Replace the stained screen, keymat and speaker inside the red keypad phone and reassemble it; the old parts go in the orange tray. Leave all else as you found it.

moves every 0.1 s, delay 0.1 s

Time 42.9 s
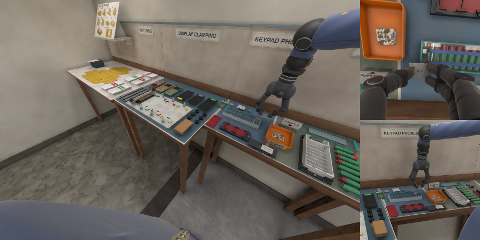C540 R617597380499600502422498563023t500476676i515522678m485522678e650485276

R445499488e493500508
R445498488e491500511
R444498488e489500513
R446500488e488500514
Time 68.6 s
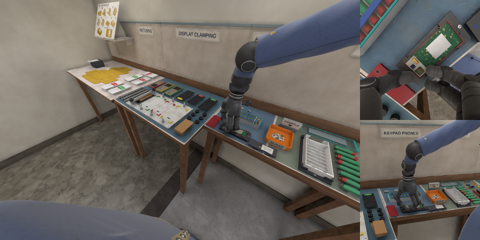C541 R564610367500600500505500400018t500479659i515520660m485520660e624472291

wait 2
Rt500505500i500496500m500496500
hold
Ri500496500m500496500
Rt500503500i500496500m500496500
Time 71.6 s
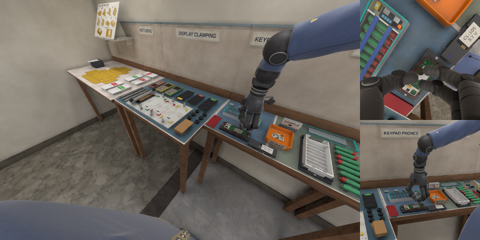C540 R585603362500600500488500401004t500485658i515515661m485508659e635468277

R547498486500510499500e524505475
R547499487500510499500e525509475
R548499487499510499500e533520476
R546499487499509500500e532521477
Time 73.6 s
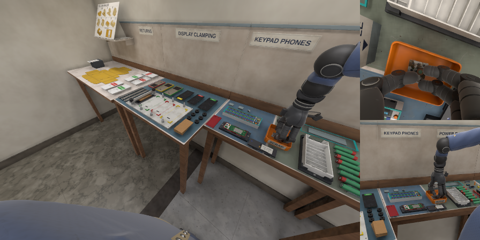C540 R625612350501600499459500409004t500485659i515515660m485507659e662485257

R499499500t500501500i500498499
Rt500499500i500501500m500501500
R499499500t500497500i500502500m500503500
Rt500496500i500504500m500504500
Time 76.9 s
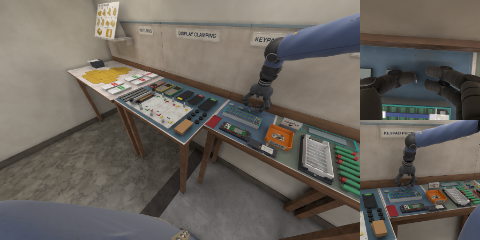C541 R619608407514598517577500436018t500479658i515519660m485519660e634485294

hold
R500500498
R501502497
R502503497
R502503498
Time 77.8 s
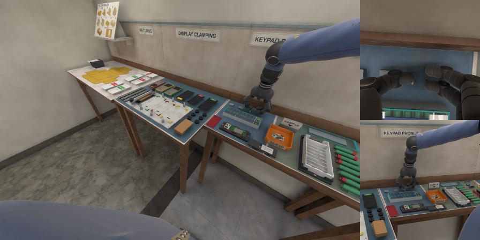C541 R620611406514597517577500436018t500479658i515519660m485519660e635486293

R496501497500500500500
R495499496
R495499495
R495499495
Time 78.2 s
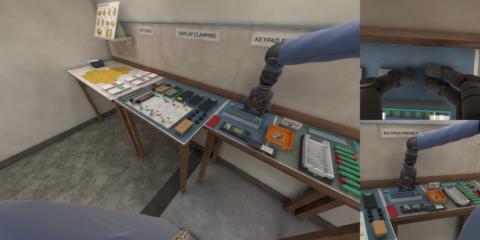C541 R619612405514597518577500436018t500479658i515519660m485519660e636487293

R495498496
R495498496
R495499495
R495499497
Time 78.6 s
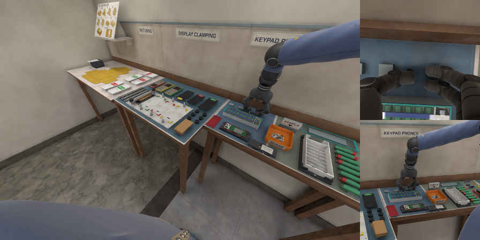C541 R618612403514597518577500436018t500479658i515519660m485519660e636486292

R496497501
R496497503
R495497504
R494498503
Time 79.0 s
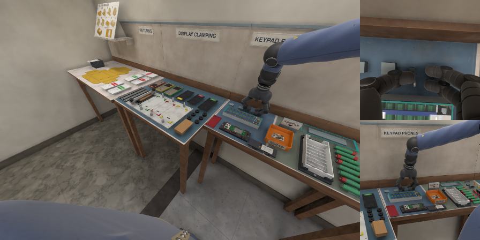C541 R616611403514597517577500436018t500479658i515519660m485519660e636486292

R494498503
R496499502
hold
R499499500
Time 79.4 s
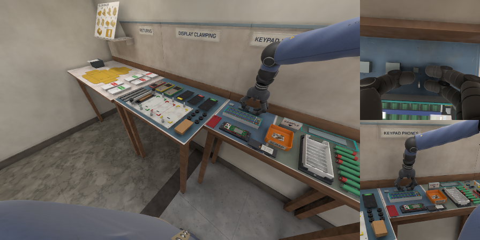C541 R615611405514597517577500436018t500479658i515519660m485519660e635486294

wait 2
R498499500
R496499499
R494498500500499500500
R493498500
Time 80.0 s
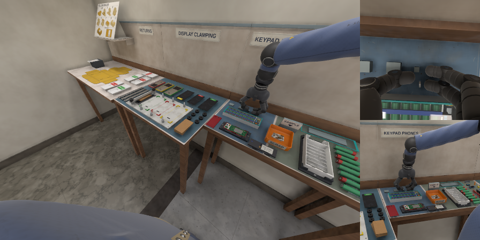C541 R614611405514597517577500436018t500479658i515519660m485519660e634486294

R494499501
R495499502
R495499503
R494499503
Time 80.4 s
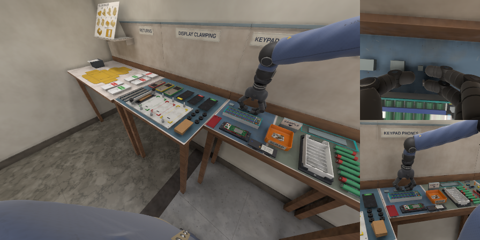C541 R612611405514597518577500437018t500479658i515519660m485519660e634486295

R495498502499500500500
R497496499498500502500
R498496497496499503500
R498498496495498504500
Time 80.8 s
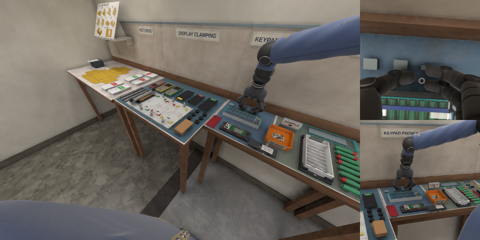C541 R611611406512598515577500437018t500479658i515519660m485519660e632486296

R497500495494498504500
R498500495494498505500
R498500495494498505500
R498500495494499504500
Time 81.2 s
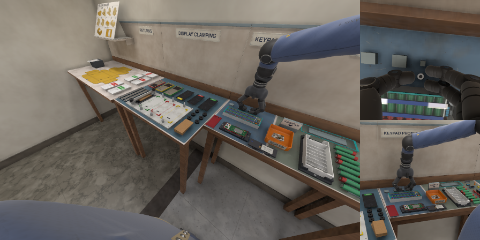C541 R610611404505600507579500439018t500479658i515519660m485519660e632488297

R497500496495499503500
R497500497496499503500
R499499498497499502500
hold
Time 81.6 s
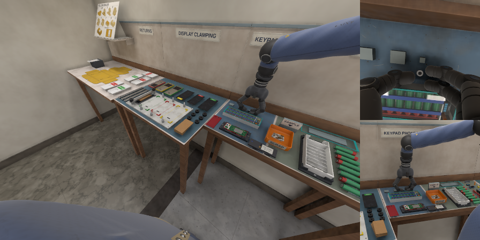C541 R609612402500600501580500440018t500479658i515519660m485519660e631489298

hold
R498502500500498500500
R498505500500497500500
R499506500
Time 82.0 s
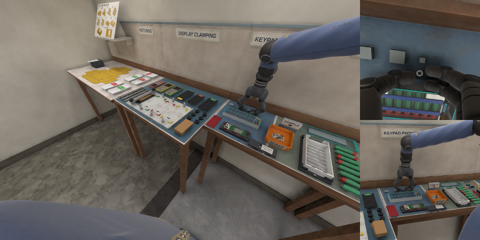C541 R609612402500600500582500442018t500479658i515519660m485519660e631489299

R499504500500499499500
R498503500
R498502499
hold
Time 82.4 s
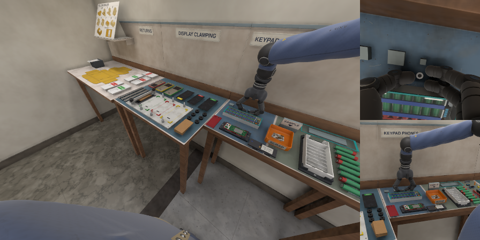C541 R609615402501600500582499443018t500479658i515519660m485519660e631491300

hold
hold
hold
R500499499500499501500
R502498498500498501500
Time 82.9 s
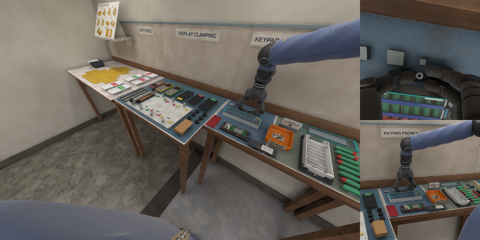C541 R609615402500600500582500443018t500479658i515519660m485519660e631491300

R504498497500496500500i500501500
R504498496500494500500
R504498497500493500500
R505499497500493500500
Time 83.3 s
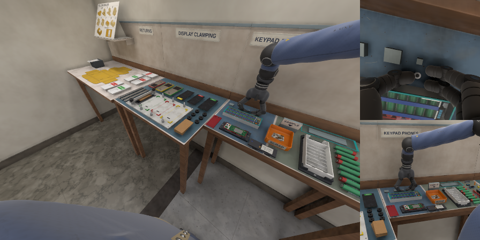C541 R611615401500600500586500448018t500479658i515520660m485519660e632490299

R505499497500494500500e505505499
R504499497500496500500e506507499
R504499497500497500500e506507499
R504499498500497499500e505507500
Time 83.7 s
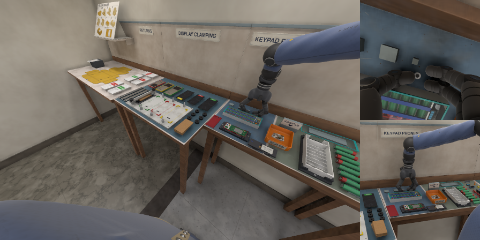C541 R614615400499600500590501456018t500479658i515520660m485519660e634490297

R504498498
R504499497500499500500
R504498497
R504498497
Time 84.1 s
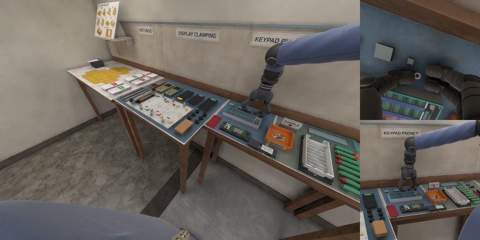C541 R616615399500600500591500459018t500479658i515520660m485519660e636491296

R504498497
R505499497
R505499498
R504499498
